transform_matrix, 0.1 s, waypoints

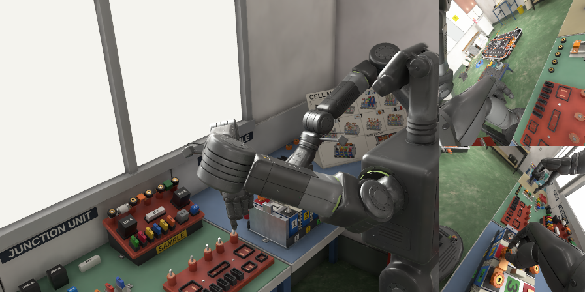R 338 32 989, 0 0 -100, 4 100 0, 1, tips 15 36 124, 16 59 126, 6 44 74, -10 40 66, -21 39 59. L 327 332 1055, 0 0 -100, 83 -56 0, 20, tips 15 -22 124, 15 -71 126, 7 -43 74, -10 -40 66, -22 -39 59. Base. Camera -412 1020 1724, 68 -61 -41, -69 -72 -8
right matrix: -0.999 0.035 0.000 0.338 0.035 0.999 -0.004 0.032 0.000 -0.004 -1.000 0.989; gripper: 0.001; thumb: 0.015 0.036 0.124; index: 0.016 0.059 0.126; middle: 0.006 0.044 0.074; ring: -0.010 0.040 0.066; little: -0.021 0.039 0.059
left matrix: 0.565 0.825 -0.001 0.327 0.825 -0.565 -0.003 0.332 -0.003 0.000 -1.000 1.055; gripper: 0.020; thumb: 0.015 -0.022 0.124; index: 0.015 -0.071 0.126; middle: 0.007 -0.043 0.074; ring: -0.010 -0.040 0.066; little: -0.022 -0.039 0.059
base: 0.000 0.000 0.000

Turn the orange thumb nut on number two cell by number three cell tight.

right matrix: -0.847 -0.531 0.005 0.339 -0.531 0.847 -0.006 0.030 -0.001 -0.007 -1.000 0.992; gripper: 0.000; thumb: 0.016 0.035 0.124; index: 0.016 0.058 0.125; ring: -0.010 0.041 0.066
left matrix: 0.564 0.826 -0.006 0.329 0.826 -0.564 0.003 0.330 -0.001 -0.007 -1.000 1.055; index: 0.015 -0.072 0.126; middle: 0.006 -0.043 0.073; little: -0.021 -0.039 0.059
